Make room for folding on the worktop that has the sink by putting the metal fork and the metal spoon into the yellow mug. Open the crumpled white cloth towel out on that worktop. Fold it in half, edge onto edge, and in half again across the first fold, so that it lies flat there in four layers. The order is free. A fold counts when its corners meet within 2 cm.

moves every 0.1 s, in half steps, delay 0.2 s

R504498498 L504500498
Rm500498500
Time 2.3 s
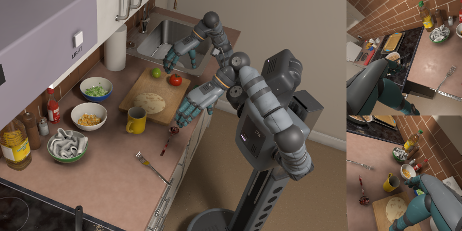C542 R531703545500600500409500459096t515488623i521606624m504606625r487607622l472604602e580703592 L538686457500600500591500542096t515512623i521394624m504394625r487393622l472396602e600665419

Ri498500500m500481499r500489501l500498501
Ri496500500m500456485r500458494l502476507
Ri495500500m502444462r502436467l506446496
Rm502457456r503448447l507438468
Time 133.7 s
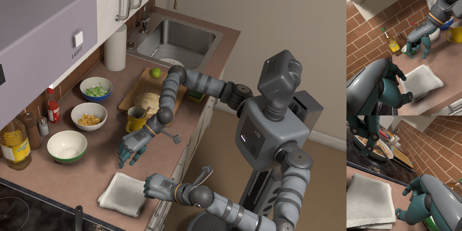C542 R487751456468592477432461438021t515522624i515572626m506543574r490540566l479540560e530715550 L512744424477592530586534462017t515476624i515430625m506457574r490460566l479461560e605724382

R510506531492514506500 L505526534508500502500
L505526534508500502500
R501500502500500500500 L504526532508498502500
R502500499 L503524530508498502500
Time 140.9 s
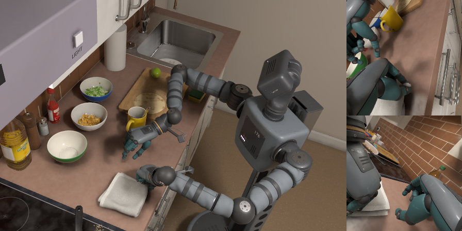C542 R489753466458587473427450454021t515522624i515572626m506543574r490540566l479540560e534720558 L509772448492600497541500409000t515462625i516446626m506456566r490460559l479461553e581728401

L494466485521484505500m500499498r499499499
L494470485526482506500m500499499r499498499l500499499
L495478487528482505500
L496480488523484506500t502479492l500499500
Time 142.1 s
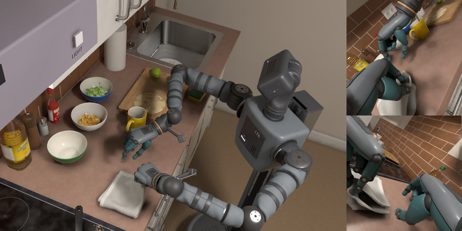C542 R489753466458587473427450454022t515521624i515572626m506543574r490540566l479540560e534720558 L506760444485597521557526422000t515461625i516446626m506455563r490457556l478458551e587730394

R507540480496492509500
R505538484495494507500
R503534489497496504500
R501532493
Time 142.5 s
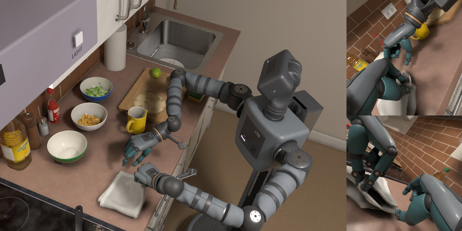C542 R490760462455583468432445452024t515520624i515574626m506543574r490540566l479540560e533726557 L506760444485597521557526422000t515461625i516446626m506455563r490457556l478458551e587730394

R500530496
R494520494498500501500
R487508489
R483500486
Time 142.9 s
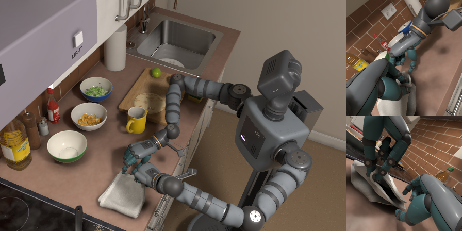C542 R489768460454582466434443451024t515520624i515574626m506543574r490540566l479540560e533731555 L506760444485597521557526422000t515461625i516446626m506455563r490457556l478458551e587730394

R484498488e491490482
R487496489e491490484
R490494490
R496496493
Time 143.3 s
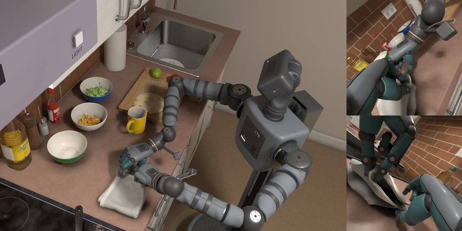C542 R486769458454582466434443451024t515520624i515574626m506543574r490540566l479540560e532731552 L506760444485597521557526422000t515461625i516446626m506455563r490457556l478458551e587730394

hold
R503498501
hold
Rt500502500i500497500
Rt500505500i500494500
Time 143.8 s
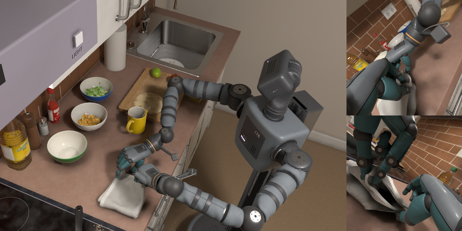C542 R484769456454582466434442452024t515520624i515574626m506543574r490540566l479540560e531730551 L506760444485597521557526422000t515461625i516446626m506455563r490457556l478458551e587730394

hold
Rt500504500i500494499
Rt500503500i500494499
Rt500503500i500495500
Rt500503500
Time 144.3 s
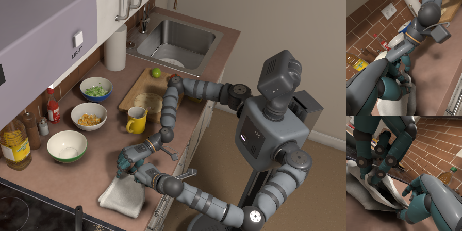C542 R484769456454582465434442452017t515524624i515569626m506543574r490540566l479540560e531730551 L506760444485597521557526422000t515461625i516446626m506455563r490457556l478458551e587730394

Rt500504500i500496500
Rt500504500i500495500
Rt500504500i500495500
Rt500504500i500495500
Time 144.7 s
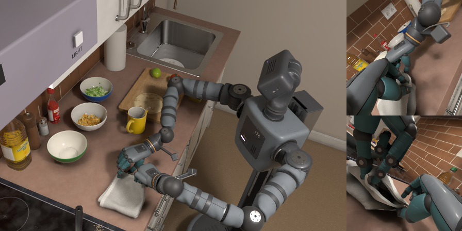C542 R484769456454582466434443452011t515528624i516564626m506543574r490540566l479540560e531730551 L506760444485597521557526422000t515461625i516446626m506455563r490457556l478458551e587730394

Rt500504500i501495500
Rt500504500i501495500
Rt500504500i501495500
Rt500504500i501495500
